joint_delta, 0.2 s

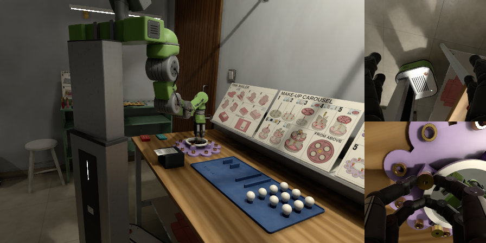R joints -13 20 38 42 136 125 -80, 594 -79 64, 0 0 -100, -65 -76 0, 19, tips 19 -17 146, 18 18 146, -18 5 141, -18 -6 141. L joints 63 -17 80 52 116 152 -144, 270 564 151, 0 0 -100, 95 -31 0, 126, tips 18 74 147, 18 -74 147, -18 -74 147, -18 74 147. Torso joints 709. Base. Camera -663 -861 539, 78 57 -25, 60 -80 4

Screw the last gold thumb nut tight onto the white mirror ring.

R496532447527495505796485t500521490i500469485m500484492r500515491 L501500500500500500500500 B500500500
